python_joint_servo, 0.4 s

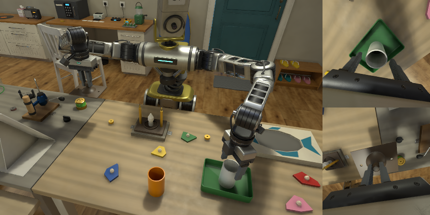R joints 114 70 -85 115 -69 111 -131, 346 -304 215, 0 0 -100, 1 -100 0, 19. L joints 107 43 -112 65 -74 85 -42, 553 331 95, 1 -2 -100, 88 47 0, 80. Torso joints 357. Base. Camera 1050 196 659, -79 -18 -58, -23 97 1
right.servo_j([1.996, 1.216, -1.476, 2.009, -1.209, 1.945, -2.282])
right.gripper.move(0.019)
left.servo_j([1.859, 0.753, -1.949, 1.139, -1.292, 1.483, -0.741])
left.gripper.move(0.080)
torso.move(0.357)
base.move(0.000, 0.000, 0.000)

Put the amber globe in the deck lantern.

right.gripper.move(0.000)
left.servo_j([1.892, 0.712, -1.921, 1.173, -1.212, 1.386, -0.512])
